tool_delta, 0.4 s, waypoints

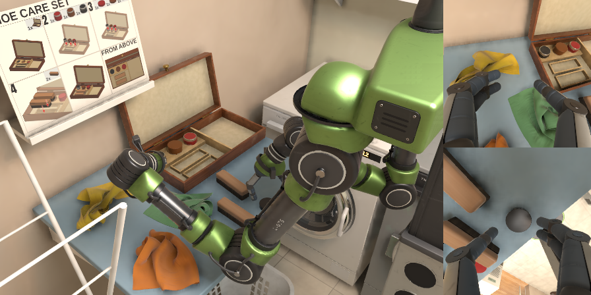R 136 885 974, 0 100 0, 99 0 12, 64, tips 0 -41 146, 12 40 147, -12 40 147. L -236 774 961, -34 67 66, 88 -3 48, 55, tips 0 37 145, 12 -36 147, -12 -35 146. Base. Camera 1815, 0 59 81, 100 1 0

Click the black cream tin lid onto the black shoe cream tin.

R503502512500500500501t500500500i500501500m500501500 L500500500500500500499t500500500i500500500m500500500 B500500500
